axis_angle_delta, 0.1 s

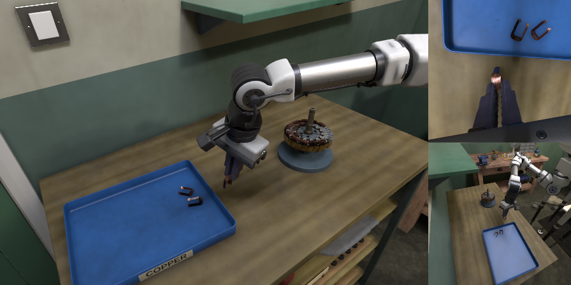R 648 143 104, 16 10 -98, 82 53 19, 7. Base. Camera 202 284 522, 79 -18 -58, -26 -97 -5

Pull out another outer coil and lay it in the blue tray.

position: -0.8 4.2 -2.2; rotation: 0.55 -0.83 -0.01 7.3; gripper: 0.0
base: 0.0 0.0 0.0
